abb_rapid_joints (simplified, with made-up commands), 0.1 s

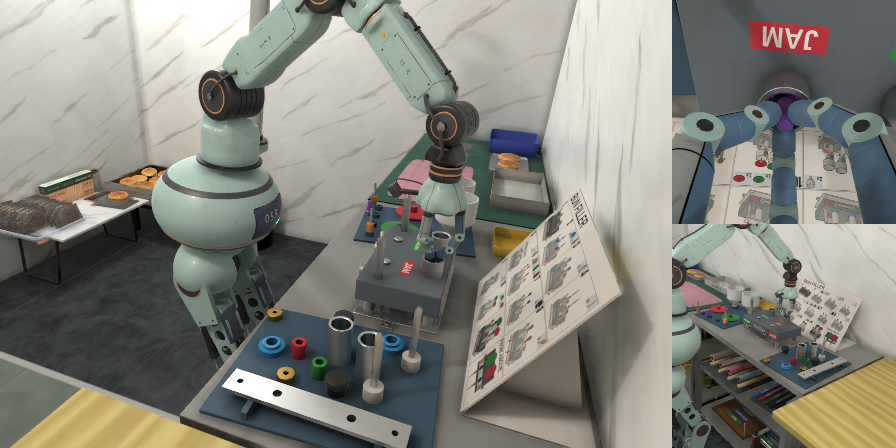R joints 17 41 89 2 46 -82, 536 -163 135, 1 0 -100, 43 90 0, 8, tips 0 -11 146, 10 6 146, -11 6 146. Torso joints 313. Base. Camera 604 -993 543, -29 87 -41, 94 34 5
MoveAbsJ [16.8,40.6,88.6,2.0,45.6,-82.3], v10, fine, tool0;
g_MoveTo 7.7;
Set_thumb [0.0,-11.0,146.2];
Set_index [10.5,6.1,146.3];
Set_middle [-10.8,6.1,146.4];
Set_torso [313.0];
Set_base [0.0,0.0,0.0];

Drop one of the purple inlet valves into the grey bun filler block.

g_MoveTo 0.0;
Set_thumb [0.0,-5.0,143.2];
Set_index [3.5,1.1,142.3];
Set_middle [-1.8,1.1,141.4];
Set_base [-0.2,-0.1,0.0];
